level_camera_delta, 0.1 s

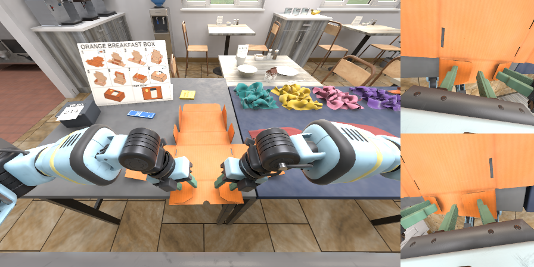R 79 425 163, -38 92 -1, 92 38 2, 45. L -44 425 164, 39 92 0, 92 -39 0, 45. Base. Head 0 48. Camera 455, 0 74 67, 100 0 0

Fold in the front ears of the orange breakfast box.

R500503501500500500501 L500503500500500500501 B500500500 E501500
